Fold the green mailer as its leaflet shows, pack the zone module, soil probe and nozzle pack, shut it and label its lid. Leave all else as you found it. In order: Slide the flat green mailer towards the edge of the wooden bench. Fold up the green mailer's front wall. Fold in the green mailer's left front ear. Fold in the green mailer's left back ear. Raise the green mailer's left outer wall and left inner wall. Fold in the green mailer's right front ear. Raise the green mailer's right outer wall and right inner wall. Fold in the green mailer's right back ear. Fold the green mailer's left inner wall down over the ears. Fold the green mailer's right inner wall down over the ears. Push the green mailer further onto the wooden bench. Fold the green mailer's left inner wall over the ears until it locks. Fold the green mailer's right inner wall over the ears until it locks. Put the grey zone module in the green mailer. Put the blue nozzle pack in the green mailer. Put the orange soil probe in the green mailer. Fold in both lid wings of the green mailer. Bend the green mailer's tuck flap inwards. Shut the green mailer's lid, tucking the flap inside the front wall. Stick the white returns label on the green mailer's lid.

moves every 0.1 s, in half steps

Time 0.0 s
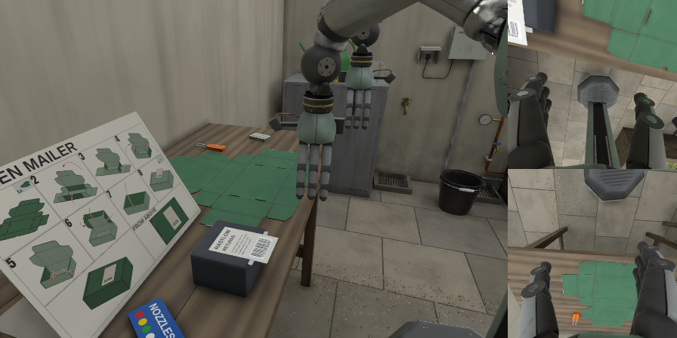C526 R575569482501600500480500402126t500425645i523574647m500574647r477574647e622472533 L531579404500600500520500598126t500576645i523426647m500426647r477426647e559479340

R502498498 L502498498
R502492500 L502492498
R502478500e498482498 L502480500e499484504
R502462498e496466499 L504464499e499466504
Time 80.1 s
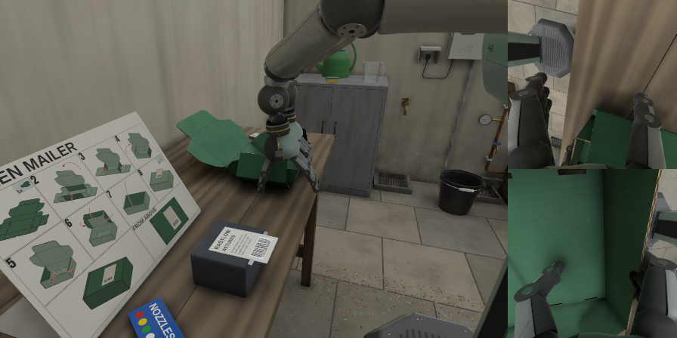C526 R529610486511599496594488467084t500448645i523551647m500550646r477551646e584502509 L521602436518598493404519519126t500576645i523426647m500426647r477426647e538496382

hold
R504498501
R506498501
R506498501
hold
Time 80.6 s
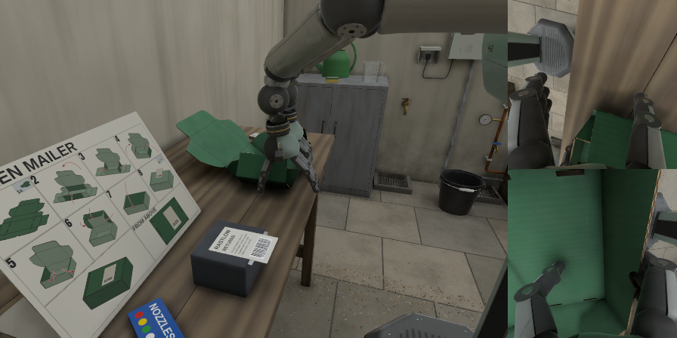C526 R529610486511599496594488467084t500448645i523551647m500550646r477551646e584502509 L521602436518598493403519519126t500576645i523426647m500426647r477426647e538496381

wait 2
L503500497
R505498497 B501500500
R507498496 L505498497 B502499500
R507498496 L507498494 B503499500
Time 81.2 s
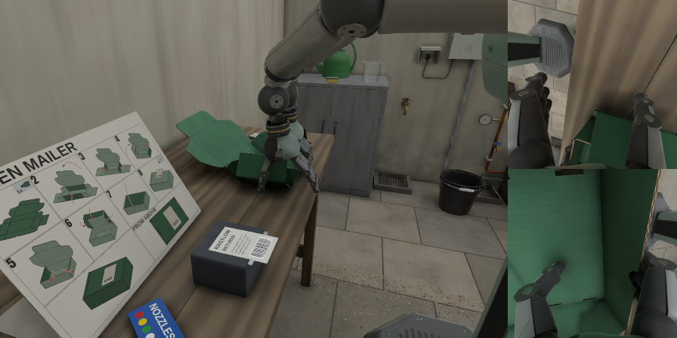C526 R530610486511599496594488467084t500448645i523551647m500550646r477551646e584502510 L521603436518598493404519519126t500576645i523426647m500426647r477426647e538496381

R509500496 L509498494 B504499500
R511498494 L511498494 B505498500
R512498491 L512498491 B507498500
R514498491 L514498491 B508498500
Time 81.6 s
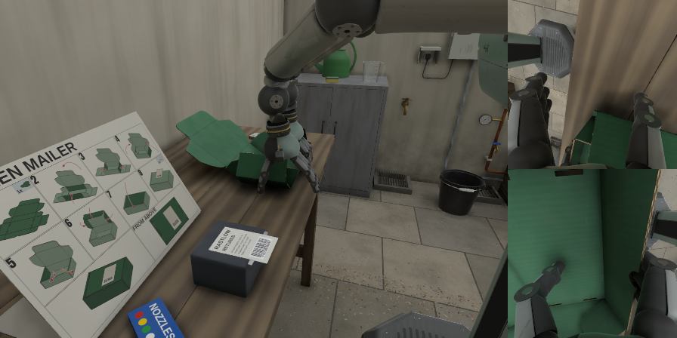C526 R529610486511599496594488467084t500448645i523551647m500550646r477551646e583502513 L521603436517598493403518519126t500576645i523426647m500426647r477426647e536495380

R516500488 L516500490 B508497500
R516500488e498494498 L516500488 B508497500
R520498490500502500500e500494502 L519498486 B510497500
R521496485 L521496485 B511497500
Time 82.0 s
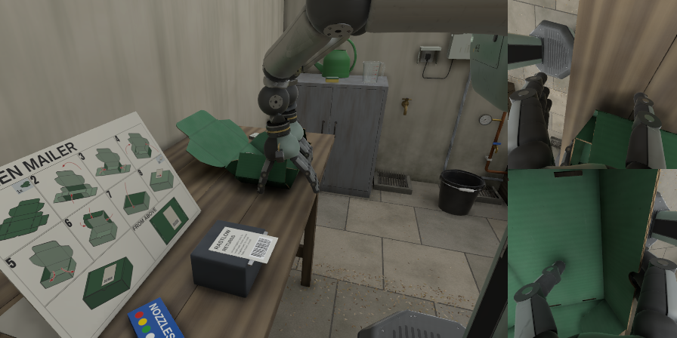C526 R530610486511599496593488466084t500448645i523551647m500550646r477551646e580501517 L521603436517598493403518519126t500576645i523426647m500426647r477426647e532495379

R519498484500500500500 L519498486 B511496500
R521500485 L521500485 B512496500
R523498485 L525498482 B513496500
R525498484 L525498482e499492486 B513496500
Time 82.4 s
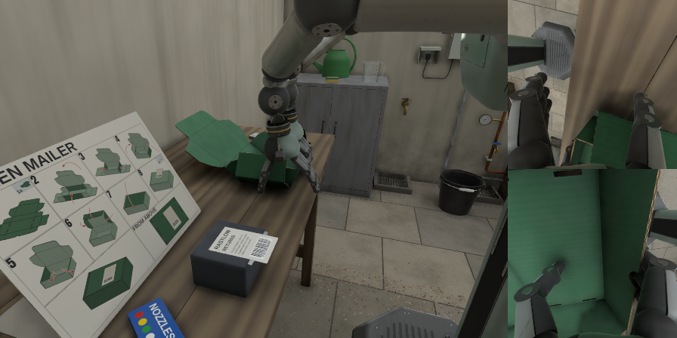C526 R529610486511599496593488466084t500448645i523551647m500550646r477551646e577501522 L521603436517598493403518518126t500576645i523426647m500426647r477426647e527495378

R525498482 L525498482e499494486 B514496500
R526498480 L525498482 B514496500
R526498480 L526500480 B515495500
R526498480 L528500480 B515495501
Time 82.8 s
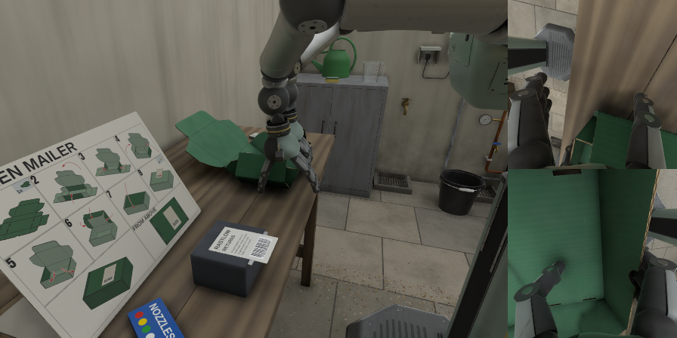C526 R529610486511599496593488466084t500448645i523551647m500550646r477551646e572501528 L521603436517598493403518519126t500576645i523426647m500426647r477426647e521494377

R529498482 L528498480 B516495501
R529498482 L528498480 B516495500
R528498480 L528498480 B516495500
R528500480 L529498482 B516495500
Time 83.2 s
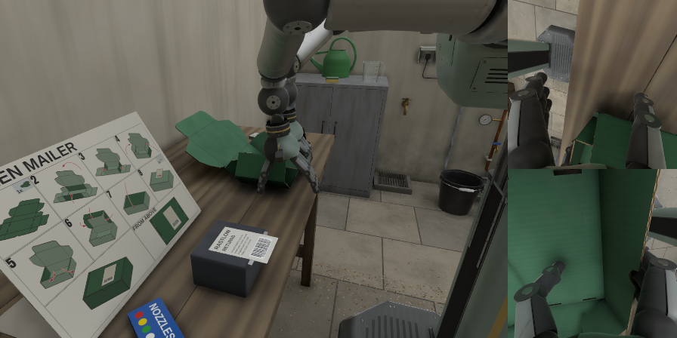C526 R529610486511599496593488466084t500448645i523551647m500550646r477551646e567501534 L521603435517598493403518518126t500576645i523426647m500426647r477426647e516494377

R530500479 L528498480 B516495500
R528498480 L528498480 B516495500
R526498480 L528498480 B516495500
R528498480 L528498480 B516495500
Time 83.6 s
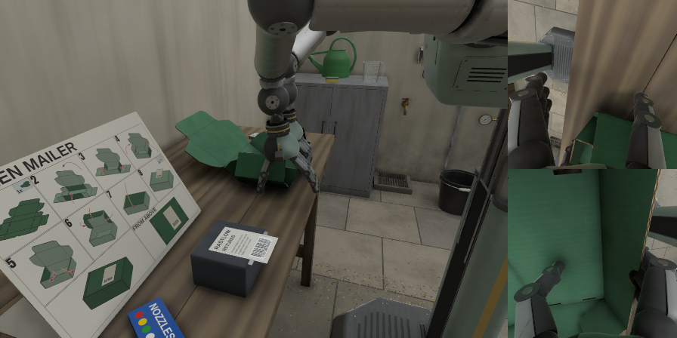C526 R529610486511599496593488466084t500448645i523551647m500550646r477551646e561502539 L521603435517598493403518518126t500576645i523426647m500426647r477426647e510494376

R529498482 L529500482 B515495500
R527498482 L527498482 B515495500
R527498482 L527498482 B515495500
R525498482 L525498482e502496489 B514496500
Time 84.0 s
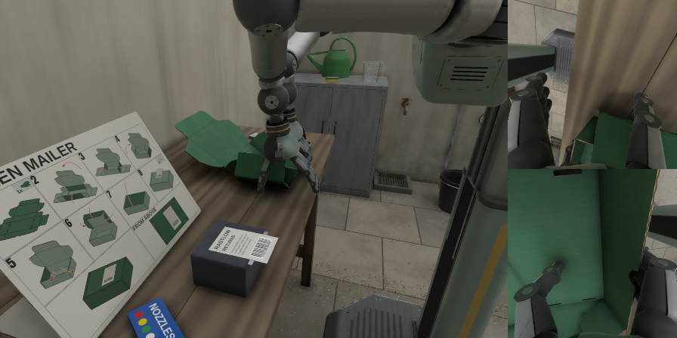C526 R529610486511599496593488466084t500448645i523551647m500550646r477551646e556503543 L521603436517598493403518518126t500576645i523426647m500426647r477426647e505495377

R525498482 L525498482 B514496500
R525500482 L523498483 B513496500
R523500485 L525500482 B513496500
R521498485 L523500485 B512496500
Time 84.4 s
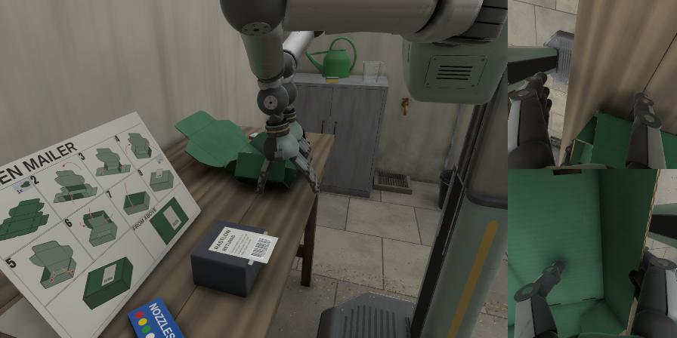C526 R529610486511599496593488466084t500448645i523551647m500550646r477551646e551504546 L521603435517598493403518518126t500576645i523426647m500426647r477426647e500494377

R519498486 L520498488 B511496500
R522500487 L520498488 B511497500
R518498488e497498495 L518498488 B510497500
R516498488e497496495 L516498488 B509497500
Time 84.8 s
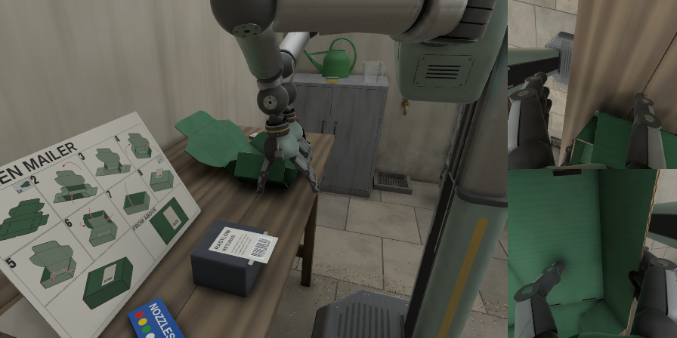C526 R529610486511599496593488466084t500448645i523551647m500550646r477551646e546504548 L521603435518598493403518518126t500576645i523426647m500426647r477426647e497495377

R514498491 L514498491 B507498500
R515498493 L515498493 B507498500
R513500493 L513500493 B506498500
R511500494 L511498494 B505498500
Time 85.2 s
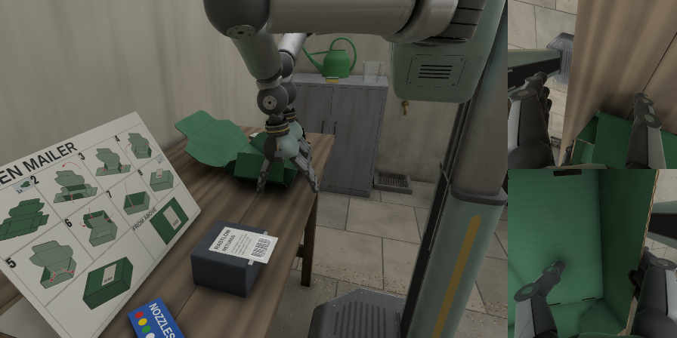C526 R529610486511599496593488467084t500448645i523551647m500550646r477551646e543504550 L520603435517598493403518518126t500576645i523426647m500426647r477426647e495495378

R507500496 L507498496 B504499500
R507498496 L507498496
B502500500
hold
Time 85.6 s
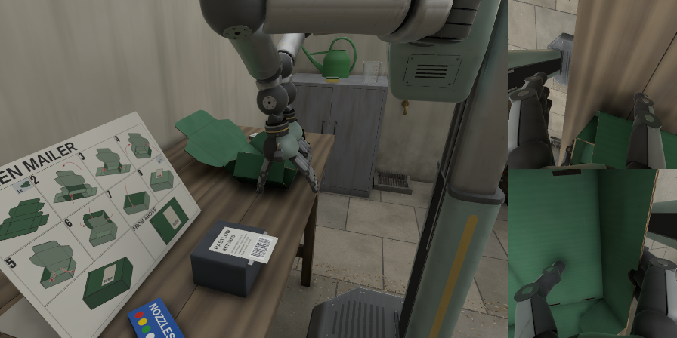C526 R528610486511599496593488466084t500448645i523551647m500550646r477551646e542504550 L520603435518598493403519518126t500576645i523426647m500426647r477426647e494495378

hold
hold
hold
R502502502 L486502503516504499500
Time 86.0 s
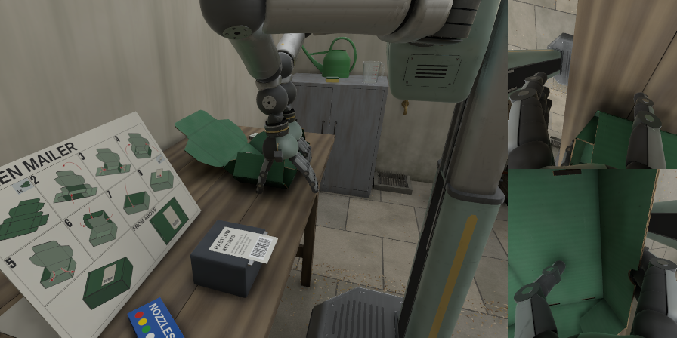C526 R528610486511599496593488467084t500448645i523551647m500550646r477551646e542504550 L520603435518598493403519518126t500576645i523426647m500426647r477426647e494495378

R502508502 L470506504530508496500
R502510500 L466506503536508494500
R502508500 L466506505536508494500
R502510502 L464508506536508494500
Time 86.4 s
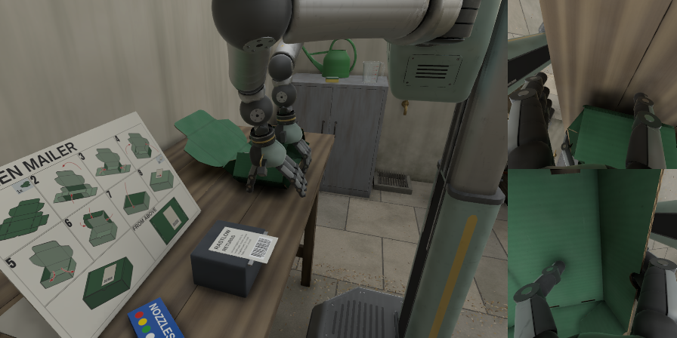C526 R528611486511599496593489466085t500448645i523551647m500550646r477551646e542505550 L512604437523596519406516530126t500576645i523426647m500426647r477426647e500499361

R503514503 L463508508538508494500
R505518503500498498500 L463508508538510494500
R505520505499496496500 L463508510534510495500
R506520507497492495500t500499501 L457510517529514494500
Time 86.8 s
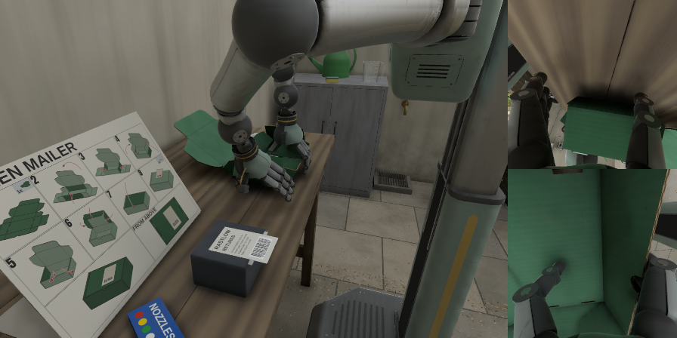C526 R528612486508600497594492468084t500449644i523551647m500550646r477551646e542505550 L504606439529586541409511541126t500576645i523426647m500426647r477426647e506503350

R506518509496488493500 L450512525525520495500e483510528
R506518509496484493500 L442514537517526494500
R506518511496484493500 L436516546509532496500
R506518511494484491500t500497502 L447514548506536499500
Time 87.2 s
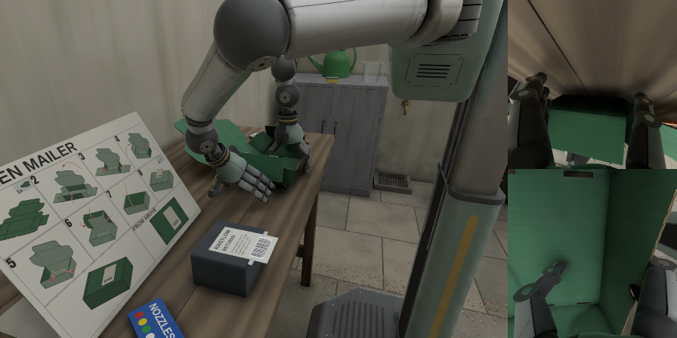C526 R528612488507600497597493478083t500450644i523551647m500550646r477551646e542505551 L491609448542579543421509561126t500576645i523426647m500426647r477426647e499505363

R506518511496484491500 L462508545502536502500
R506518509496482491500 L479502537497534505500
R508518509496482491500t500495501 L490500531493534508500
R508518509496484491500t500494501 L496498529494536509500
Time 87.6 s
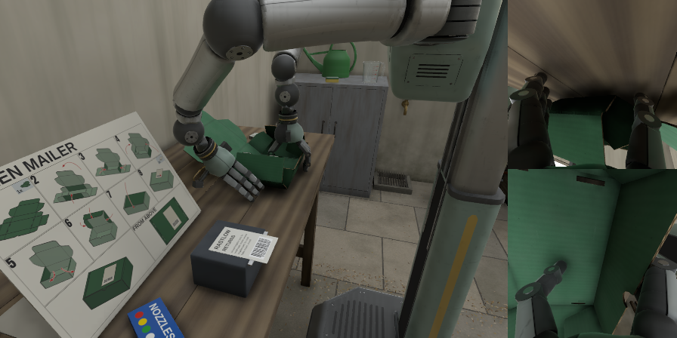C526 R529612489507600497599493490082t500450645i523551647m500550646r477551646e543504552 L487610455550582529440508580126t500576645i523426647m500426647r477426647e493504384

R506520507496484491500t500494501 L498498529496534509500
R505520505t500494501 L503496516499520506500
Rt500493501i500498500 L513492503507506505500e498504482
R504520501 L519492502509502502500t500501499e504512469
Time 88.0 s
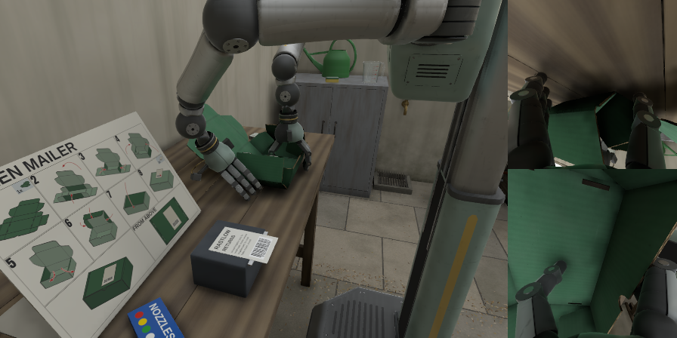C526 R529612490507600497600493494082t500450645i523551647m500550646r477551646e543503552 L488610457549584525449504586126t500575646i523426647m500426647r477426647e492502391

Rt500492500 L519492502508500500500e506506472
L519492502508500500500
Rt500492500 L519490502508500500500
Rt500492500 L518492500508500498500t500502499
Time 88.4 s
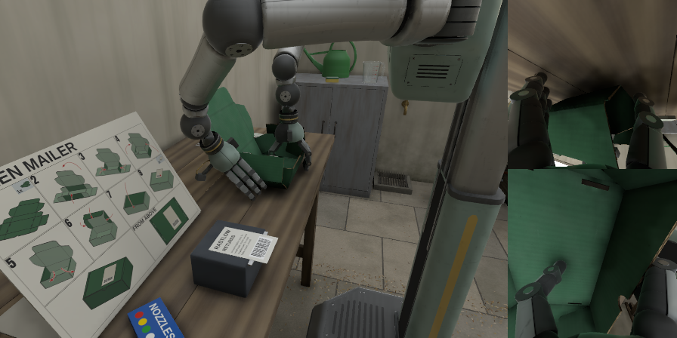C526 R529612490507600497600493494083t500449645i523550646m500550646r477551646e543503553 L491608457548582530448499585126t500575645i523426647m500426647r477426647e492503384

Rt500491500 L520492498507500496500
L520492498505500497500
L518494500505500497500
L516494501
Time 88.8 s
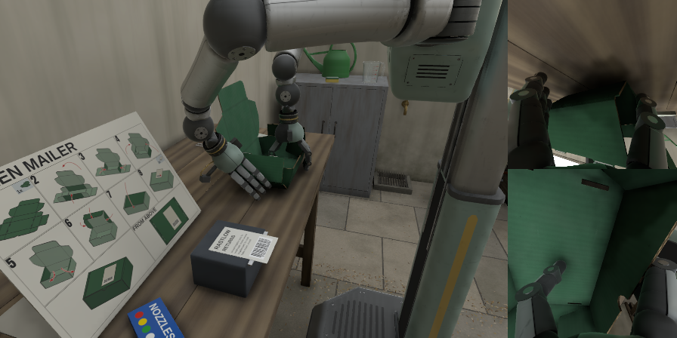C526 R529612490507600497600493494083t500449645i523550646m500550646r477551646e543503553 L494607456550580533447498584126t500578644i523426647m500426647r477426647e493503380

Rt500490499 L514494499503500497500t500498501
L513494501t500497501
L511496502504502499500t500496502
Rt500490500 Lt500495502
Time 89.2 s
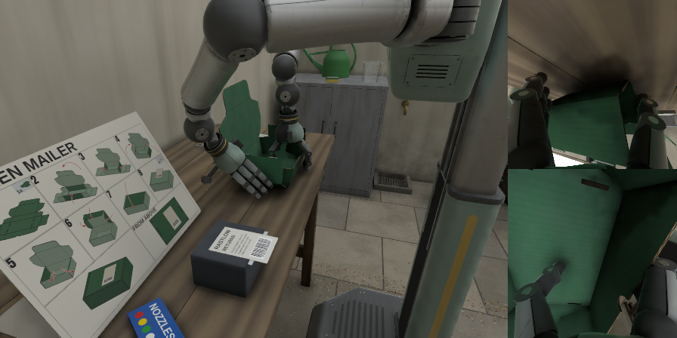C526 R529612490507600497600493495083t500449645i523550646m500550646r477551646e543503553 L494607456550579534446498584126t500580643i523426647m500426647r477426647e494504378

R502518502t500489500 Lt500494503
Lt500493503
Lt500492503
Lt500492503
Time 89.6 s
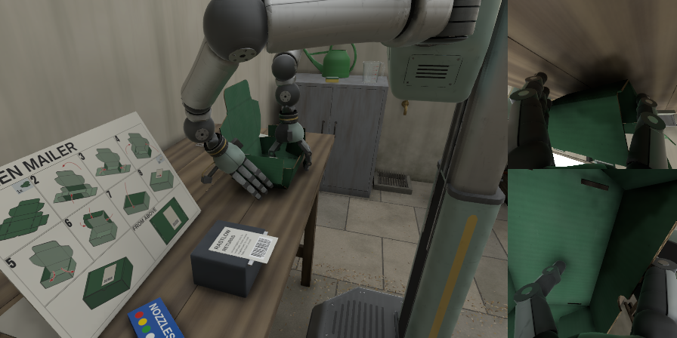C526 R529612490507600497600493495084t500449645i523550646m500550646r477551646e543503553 L494607456550579534446498584126t500578644i523426647m500426647r477426647e494504378

R501518504498496490500t500489500 L511494502t500492503
R501518504497494486500 L513492501502502500500t500492503
R501516506495492485500
R499516506495490485500 L511494504504500499500
